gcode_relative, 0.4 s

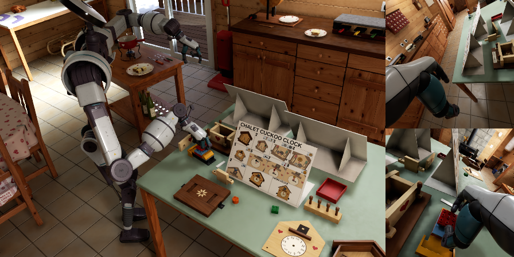R 551 -259 77, 11 6 -99, 59 -80 2, 25, tips 24 27 134, 25 88 136, 9 56 79. L 579 301 351, 0 -1 -100, -97 26 0, 46, tips 21 -12 153, 21 -104 154, 8 -54 93. Base. Camera 446 -1797 1295, 3 82 -58, 99 -10 -9

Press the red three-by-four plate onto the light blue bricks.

T1 G91 G1 X0.4 Y0.1 Z-5.6 A0.6 B-3.1 C-0.1 S9.6
